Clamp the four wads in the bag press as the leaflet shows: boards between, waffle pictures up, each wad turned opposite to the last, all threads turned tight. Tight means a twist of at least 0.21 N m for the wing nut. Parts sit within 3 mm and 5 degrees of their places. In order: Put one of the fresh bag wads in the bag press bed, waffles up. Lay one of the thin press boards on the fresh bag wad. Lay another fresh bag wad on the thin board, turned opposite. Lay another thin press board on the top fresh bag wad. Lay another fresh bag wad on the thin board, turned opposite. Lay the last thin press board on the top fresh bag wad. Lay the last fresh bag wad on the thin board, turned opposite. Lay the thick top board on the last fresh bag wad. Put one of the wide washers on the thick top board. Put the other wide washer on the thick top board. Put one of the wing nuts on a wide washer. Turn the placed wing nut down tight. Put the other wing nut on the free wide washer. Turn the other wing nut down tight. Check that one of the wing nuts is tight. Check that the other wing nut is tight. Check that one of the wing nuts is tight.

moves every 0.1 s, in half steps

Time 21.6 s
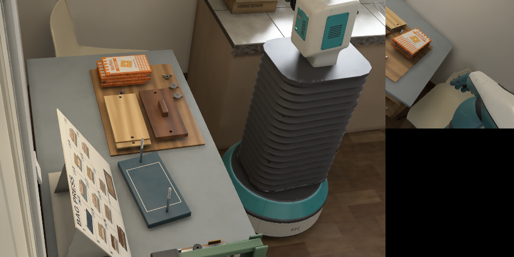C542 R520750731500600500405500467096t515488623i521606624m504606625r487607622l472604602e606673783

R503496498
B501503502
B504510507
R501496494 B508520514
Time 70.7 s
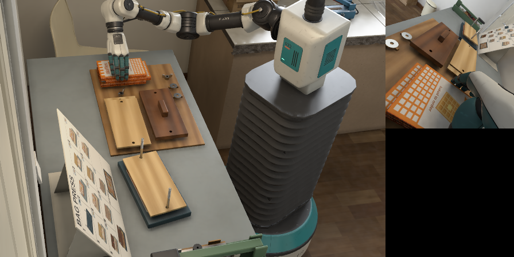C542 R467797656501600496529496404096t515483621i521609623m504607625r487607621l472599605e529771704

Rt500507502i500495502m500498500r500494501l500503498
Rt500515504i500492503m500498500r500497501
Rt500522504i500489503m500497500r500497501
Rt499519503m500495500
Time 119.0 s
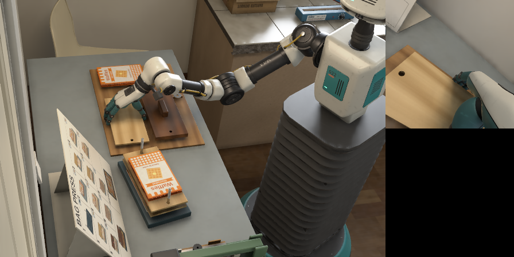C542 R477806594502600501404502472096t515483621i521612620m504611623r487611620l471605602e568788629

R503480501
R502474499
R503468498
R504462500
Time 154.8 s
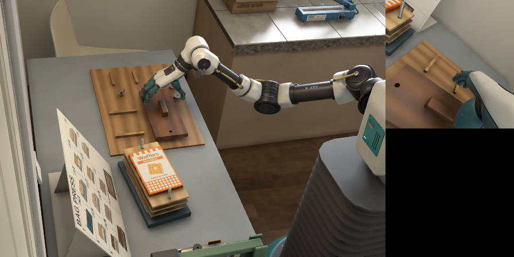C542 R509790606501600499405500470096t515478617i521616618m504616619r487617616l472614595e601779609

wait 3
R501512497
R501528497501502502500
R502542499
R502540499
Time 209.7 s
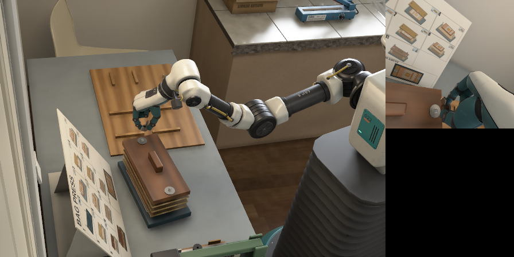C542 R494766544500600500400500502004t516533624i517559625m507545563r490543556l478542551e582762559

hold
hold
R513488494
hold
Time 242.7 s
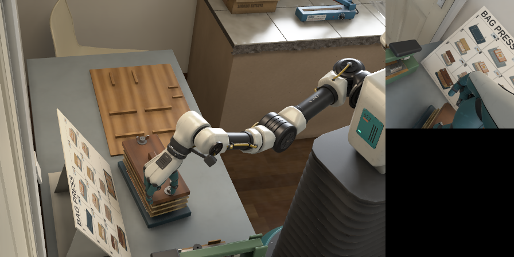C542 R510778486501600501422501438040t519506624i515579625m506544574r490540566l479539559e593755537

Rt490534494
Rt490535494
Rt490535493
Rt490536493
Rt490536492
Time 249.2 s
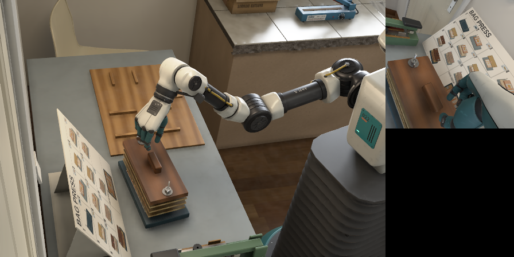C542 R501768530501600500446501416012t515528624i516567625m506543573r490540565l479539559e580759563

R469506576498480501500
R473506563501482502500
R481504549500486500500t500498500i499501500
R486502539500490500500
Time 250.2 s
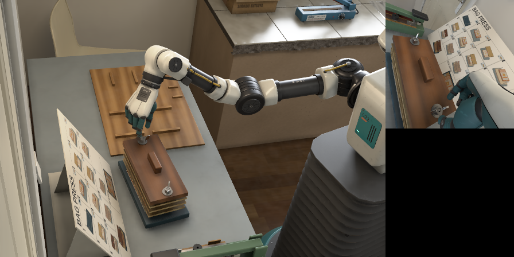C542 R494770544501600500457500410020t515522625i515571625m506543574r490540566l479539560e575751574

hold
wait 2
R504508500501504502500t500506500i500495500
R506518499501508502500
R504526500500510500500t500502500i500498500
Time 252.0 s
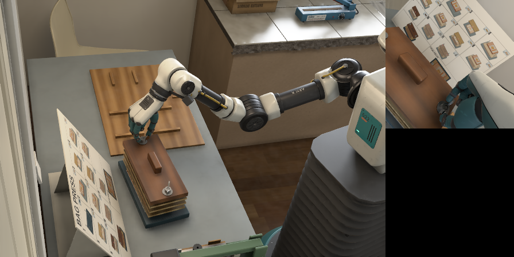C542 R494777544499600500423500436012t514527625i515565626m506543575r490540566l479539560e580768572

Rt502502500
hold
R503496501499504498500t502507499i501494499m500500499l500500499
R503496501501512497500t502517495i502484495m500500497r500500497l500500498
R501496502501514497500t504526491i504476491l500500497
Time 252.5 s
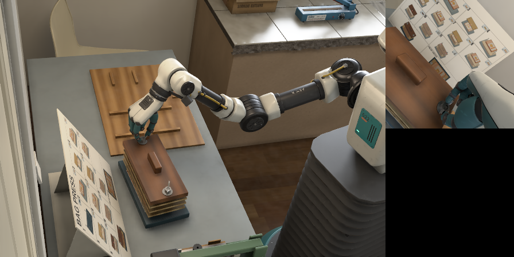C542 R494777544501600500420501440004t512533623i516561625m506543573r490540565l479539558e580767572

Rt505524491i504477490m500500497r500500497
Rt506516495i502484494m500500497r500500497l501501497
Rt504509497i499490496m500500497r500500497
Rt503508497m500500497r500500497l501501498
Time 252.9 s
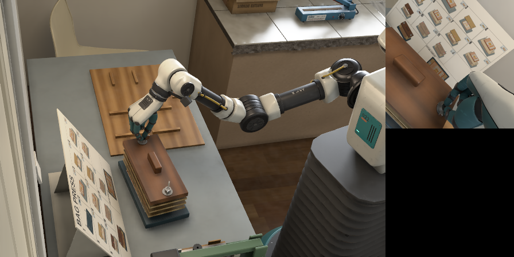C542 R494777544501600500419501441000t511540622i517555623m506543569r490540561l479540555e580767571

Rt504504499i499494498m500500497r500500497l500500498
Rt505501500i500498499m500500497l500500498
R503498505501498502500t505499501i500499500r500500498
R503498505502490503500t505496501i499502500m500500501r500500501l500500501
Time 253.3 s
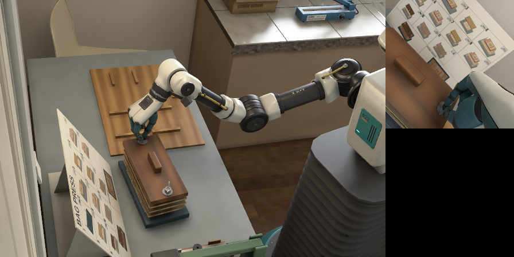C542 R494777544501600500420500440000t511540622i517555623m506543566r491540558l479540553e580767571

R504498507502478503500t504491502i498508501m500500505r500500502
R504498507501470502500t503487503i498512502m500500504r499501505l500499505
R503498505500466500500t502487502i498511502
R503500501500466500500i499509502m500500502r500500504l500500504
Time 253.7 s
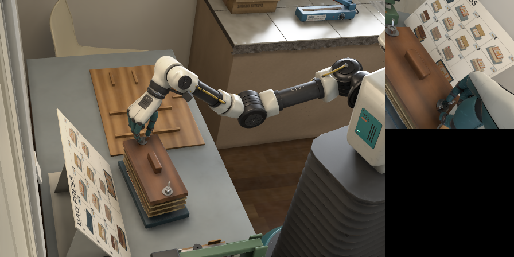C542 R494777545500600500434500425013t515527624i515567625m506543570r490541564l479539558e579765574

R502496499500468500500t500498500m500500502r500500502
R503496498500476500500i500501500m500500502r500500502
R503496498i500498499m500500502
R504500500500496500500m500500502
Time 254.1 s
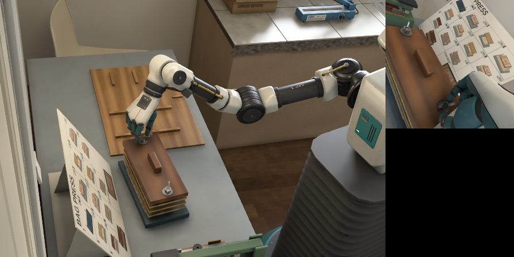C542 R494778545500600500444500417014t515526624i515568625m507543573r490541566l478539559e577761575

R504502500i500499500
R504502500
R503502498
hold
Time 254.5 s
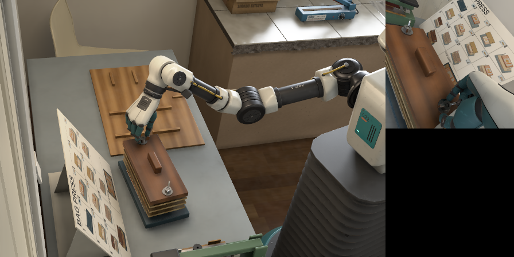C542 R494779545500600500445500417014t515526624i515568625m507543574r490541566l478539559e577762575

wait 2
Rt500505500i500495500
hold
Rt500505500i500495500
Rt500504500i500499500
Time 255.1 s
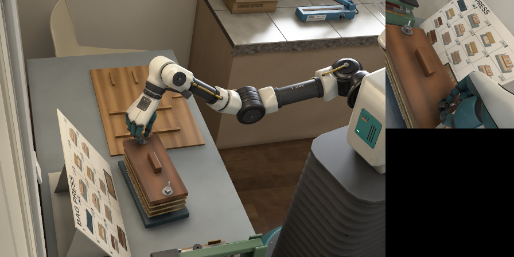C542 R494779545500600500445500417008t515531624i515564626m507543574r490541566l478539559e577762575

Rt500504500
Rt500504500
Rt500504500
Rt500505498i501492498
Rt501509496i502487496m500500497r500500497l501500498
Rt501511496i502485496
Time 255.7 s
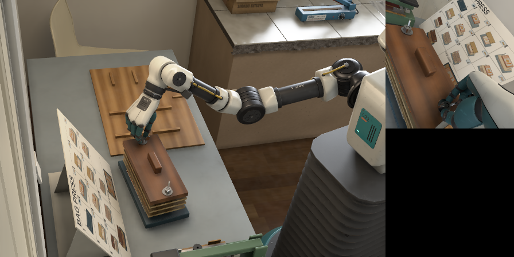C542 R494779545500600500445500417003t515535624i515563625m507543572r490541564l479539558e577762575

Ri502486496m500500497r500500497l501500497
Rm500500497r500500497
Rt502512496m500500497l501500498
Rm500500497r500500497l500500498
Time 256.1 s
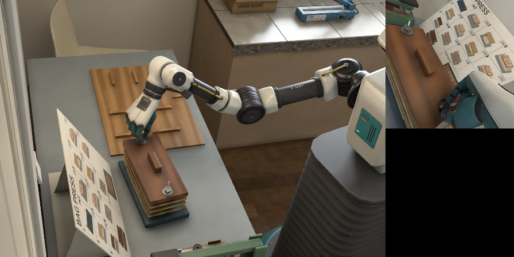C542 R494779545500600500445500417003t515535624i515562626m507544568r490540561l479540555e577762575

hold
Rm500500497r500501497l500500498
R504496500500508500500t502512496i502486495m500500497l500501498
R503496498500522500500t502513496i503485495m500500497r500501498l500501498
R505496497500534500500t502515495i503484494m500501498r500501498
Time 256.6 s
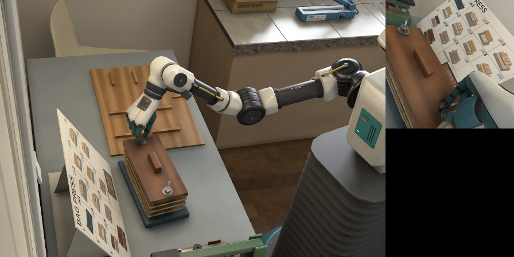C542 R494779545500600500440500420003t514535624i516562625m507544565r490541558l478540552e578764575

R505496497501540502500i503484494l500501499
R505496497501540502500m500501499r499501499l500501499
R503496498500540500500t505516495r499501499
R505494497500532500500
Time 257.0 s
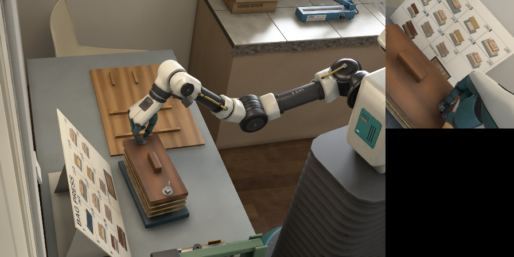C542 R494779545500600500420500440003t512535624i517561625m507545563r490542556l478542551e581769572

hold
Rt508516495i501485495
hold
hold
hold
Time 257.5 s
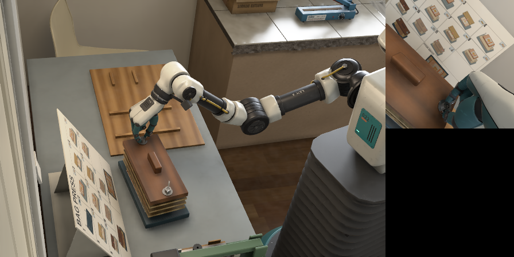C542 R494779544500600500416500446003t512535624i516561625m507545563r490543556l478542551e581770571

R502496499500514500500t509517494r500501500
R502494499500526500500
R502494499500532500500
R500494500500530500500
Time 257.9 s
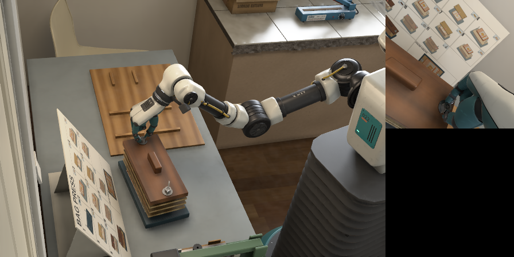C542 R494779544500600500408500460004t511534624i516560625m507545563r490543556l478542551e582771569

R500494500500520500500t510517494
hold
Rt513518494i501488496
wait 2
R504494502501516502500
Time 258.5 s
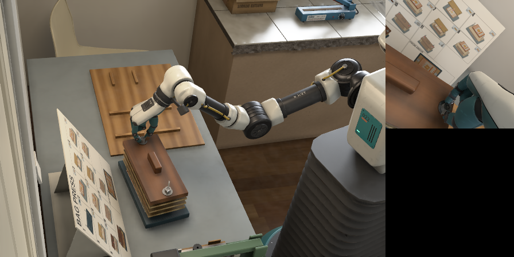C542 R494779544500600500406500465004t510534624i516560625m507545563r490543556l478542551e583771568

R502494503503530501500
R502494503503538501500
R502494503503538501500t515519494i501487495
R503494505501526502500
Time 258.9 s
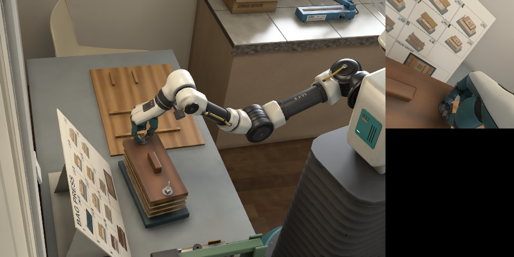C542 R494779544500600500401500485003t507534623i518559625m507545563r490543556l478542551e584771564

hold
hold
R503494508502512499500
R502494511502520499500
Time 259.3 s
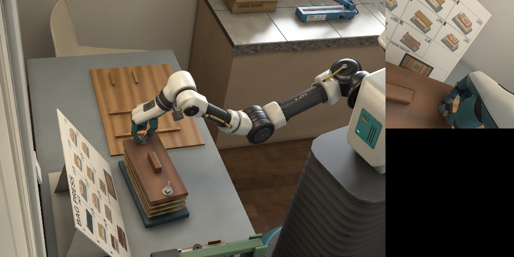C542 R494779544500600500400500490002t507535623i518559625m507545563r490543556l478542551e584771563

hold
R503494508503510501500
hold
hold
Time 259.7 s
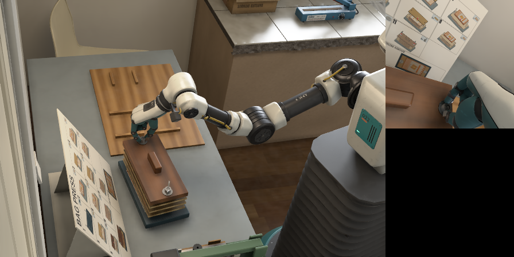C542 R494779544500600500400500496002t508535623i518559625m507545563r490543556l478542551e585771562

R504494510503488501500t512513496i500489496
R504494510502472499500t504504499i499497499
R502494511502462499500t500499500i500501500
R501494509500460500500t499497500i500503500
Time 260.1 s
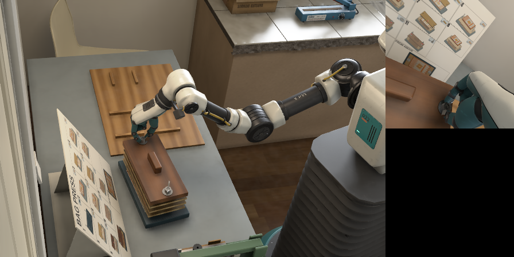C542 R494779544501600500402501479004t509534624i518561625m507545563r490543556l478542551e584771565

R503494508501460502500t498495500i500504500
R501496506501460502500t502488500i498511500m500499505r500498503l501498502
R502496503501460502500t505490501i497513500m500498507r500499503l501497503
R501494502500460500500t505494501i496512500m499498507r500498506l500499505
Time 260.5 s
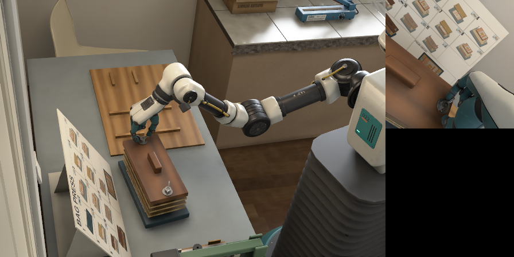C542 R494779546500600501411500454019t510524624i517571625m507543567r490542558l479540553e582770570

R503490498500464500500t504499501m499500506r500500504l500500503
R503482498500470500500i499498500r500500504
R505474497500468500500t502500500i501495500m500501503r500500502l501500502
R504468500500464500500i501495500r500500502
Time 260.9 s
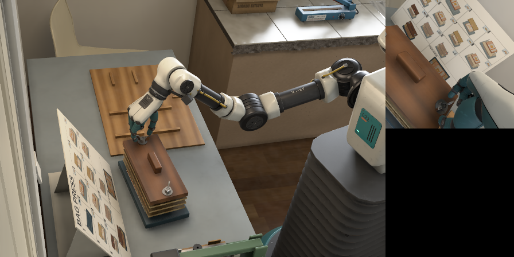C542 R494776545500600501425501434021t514523625i515574625m506543573r490541563l478539557e579766572

R503470501500462500500i500497500r500500502
R503474501499462498500l500500502
R504478500497466499500r500499501
R504482500497472499500r500499501
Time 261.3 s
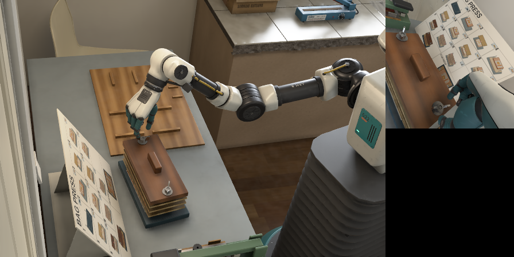C542 R494771545500600501444501417020t515522625i515572625m506544574r490541565l478539559e576757574

R504486500500478500500
R504486500500482500500
hold
R504494500500496500500
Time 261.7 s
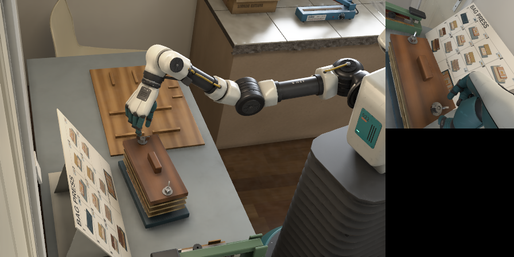C542 R494770545500600500455500411020t515522625i515572625m506544574r490540566l478539559e575752574

hold
hold
R510478489500496500500
R517464478500490500500
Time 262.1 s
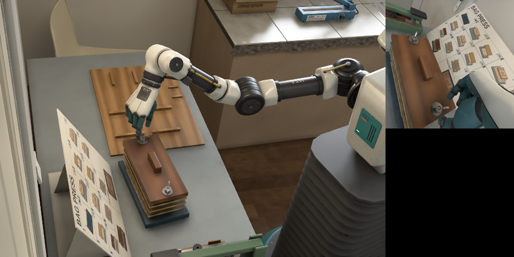C542 R494769545500600501456501410020t515522625i515572625m506544574r490540566l478539559e575751574

R529466459500482500500
R541480444500474500500
R549492432500466500500
R551496423498462501500
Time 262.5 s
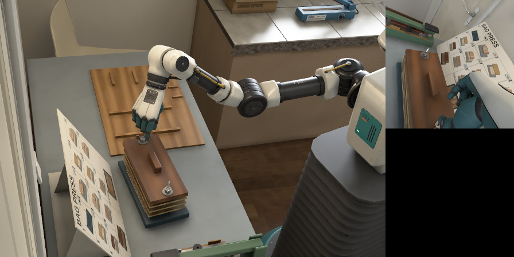C542 R501764535500600501472501404020t515522625i515572625m506544574r490540566l478539559e576750568

R553500422500462500500
R553498422500462500500
R554498424500462500500
R553498422499462498500
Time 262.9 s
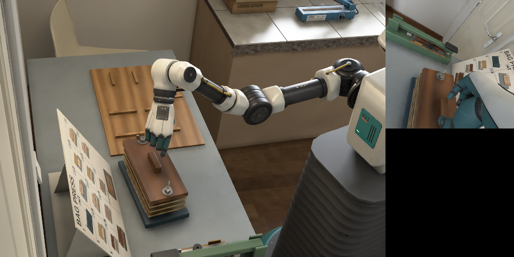C542 R511765519499600501499501400020t515522625i515572625m506544574r490540566l478539559e578750560

R554498424499464498500
R552498425498464501500
R548500433500468500500
R541498444500472500500
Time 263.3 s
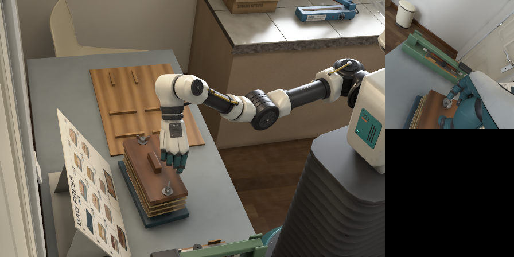C542 R521766504500600500523500403020t515522625i515572625m506544574r490540566l478539559e582746551

R534496456500478500500
R526498465500484500500
R516496481500490500500
hold
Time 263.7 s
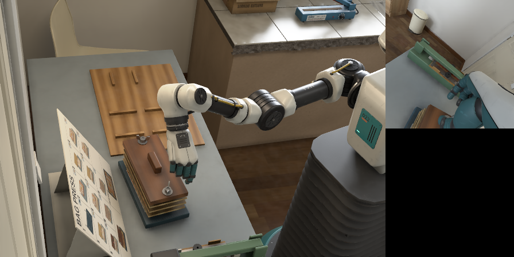C542 R526766497500600501535501406020t515522625i515572625m506544574r490540566l478539559e583742547

R504496500
hold
hold
B500497503
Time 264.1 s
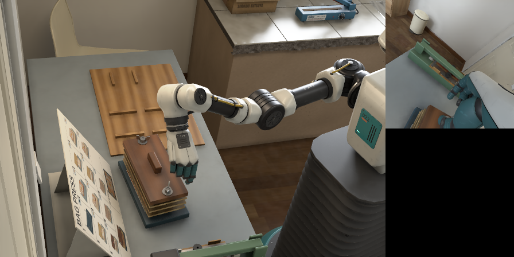C542 R526766497500600500536500407020t515522625i515572625m506544574r490540566l478539559e583742547

B502486510
B504472521
B506460531
B507451537
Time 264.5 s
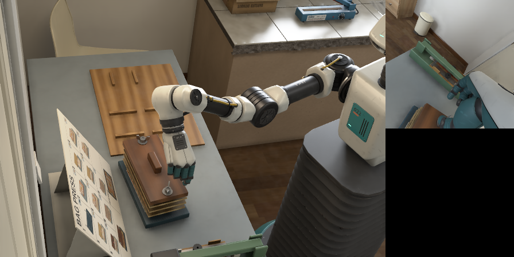C542 R522766496500600500542501409020t515522625i515572625m506544574r490540566l478539559e577742550

B507448540
B508448540
B507453536
B505463529
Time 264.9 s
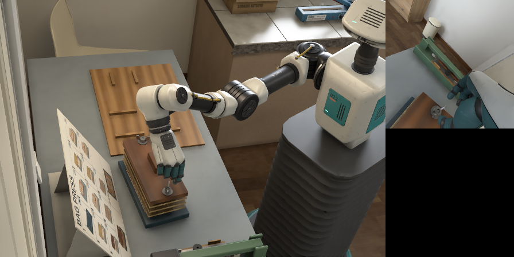C542 R515766496500600500552500415020t515522625i515572625m506544574r490540566l478539559e565742554

B503475520
hold
hold
hold
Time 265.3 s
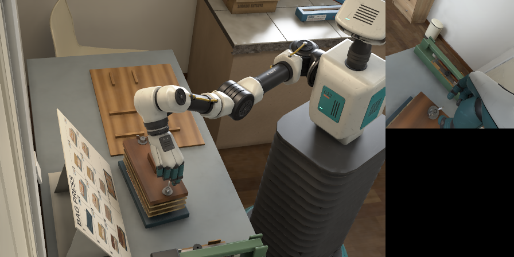C542 R516766494500600501554501416020t515522625i515572625m506544574r490540566l478539559e562742555

hold
hold
hold
hold
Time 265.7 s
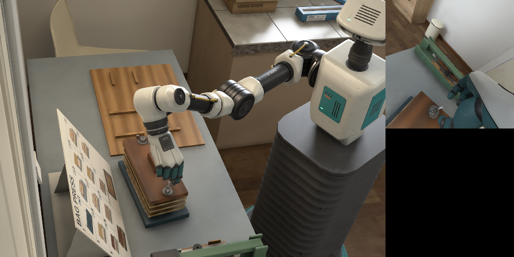C542 R515766495500600500554500416020t515522625i515572625m506544574r490540566l478539559e561742555

hold
hold
hold
hold
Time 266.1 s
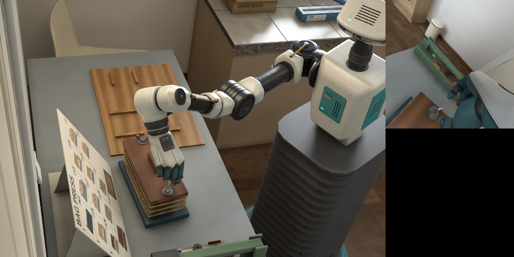C542 R515766495500600500554500416020t515522625i515572625m506544574r490540566l478539559e561742555

R504516502t500503500i500496500
R506534501t500505499i500496499
R506544501t500502500i500497500
R504538500t500506499i500495499m500500499r500500499
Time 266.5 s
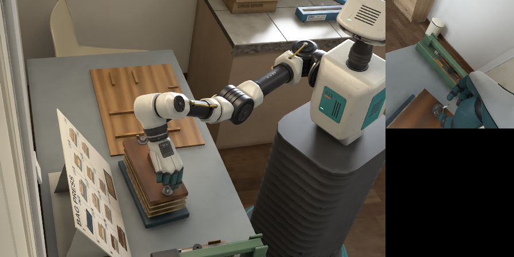C542 R515773495500600500554500416015t515526624i515568625m506544574r490540566l478539559e562747555

R504530500t500499500i500501500m500500501r500500501
R506524501t500499500i500501500m500500501r500500501
R506520501
R503514501
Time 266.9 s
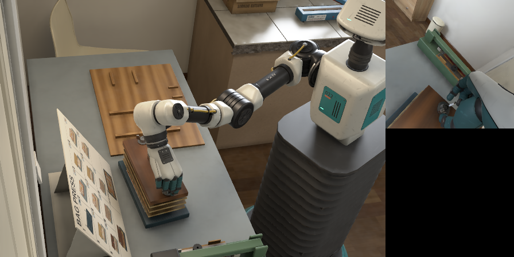C542 R515778495500600500554500416015t515526624i515569625m506543575r490540567l478539559e562751556

R503506501r500500499
hold
hold
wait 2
Rt500504500i500497500
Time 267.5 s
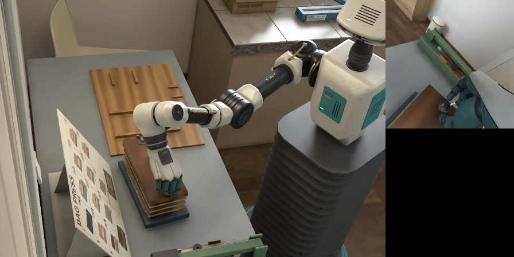C542 R515779495500600500554500416015t515526624i515568625m506543575r490540566l478539559e562751556

hold
Rt500504500i500497500
Rt500504500i500497500
Ri500497500
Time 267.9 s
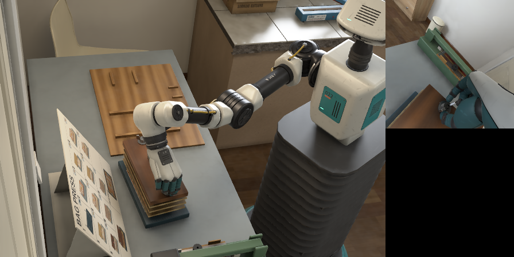C542 R515779495500600500554500416008t515531624i516565625m506543575r490540566l478539559e562751556

Rt500503500i500496500
Rt500499500i500496500
Ri500496500
Rt500504499i500497499m500500499
Rt501511497i501492497m500500497r500500498l501500498
Rt501517495i502486495r500500497
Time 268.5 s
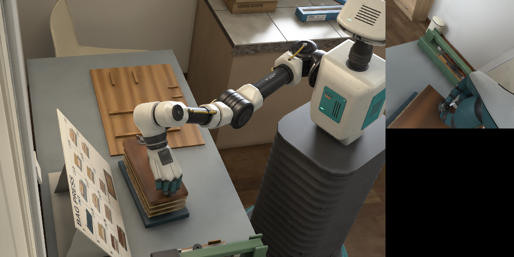C542 R515779495500600500554500416005t515532624i515561625m506544574r490540565l479539559e562751556

Rt501517495i502485495m500500497r500500497l501500497
Ri503485495m500500497r500500497
Rm500500497r500500497l501500498
Rm500500497r500500497l500500498
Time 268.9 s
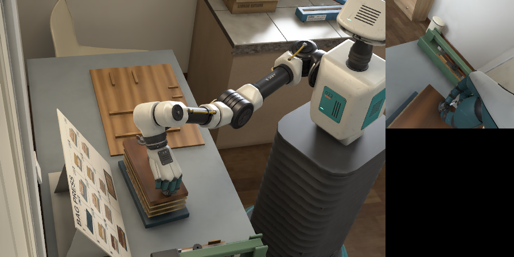C542 R515779495500600500554500416004t515534624i516561625m506544570r490540561l479539556e562751556

Rm500500497r500500497l500500498
hold
Rm500500497r500501497l500501498
R504496500500510500500
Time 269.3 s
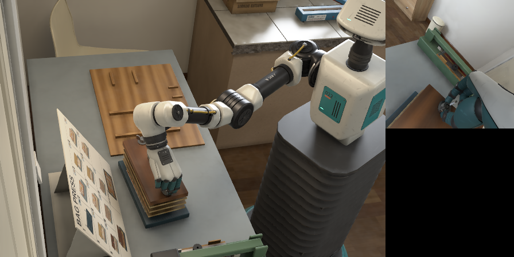C542 R515779495500600500554500416004t515533624i517561625m506544566r490540558l479540553e562751556

R504496500500524500500m500500497l500501498
R506496501500536500500
R506496501500540500500t502516495m500501498r500501499l500501499
R504496500500542500500t504513496i501488496
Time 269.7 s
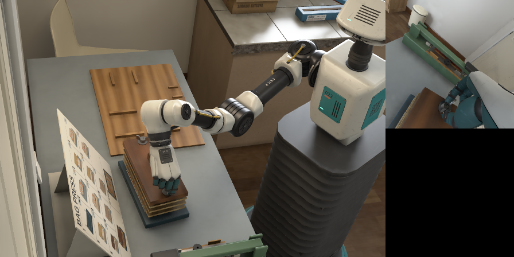C542 R515779495500600500532500405004t513534624i517561625m506545563r490541556l478541551e565760557

R504496500500542500500t505515495i501486495r499502499
R504496500500540500500i501485495
R504496500501540502500t506517495
R503496501501532502500
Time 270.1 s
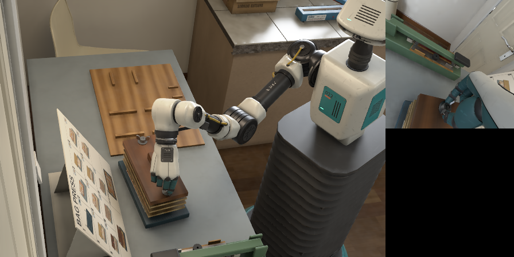C542 R516779495500600500504500400004t511533624i516560625m507545563r490543556l478542551e569768557

R503496501500518500500t509518495
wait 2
Rt511519494i502485495
hold
R500498500
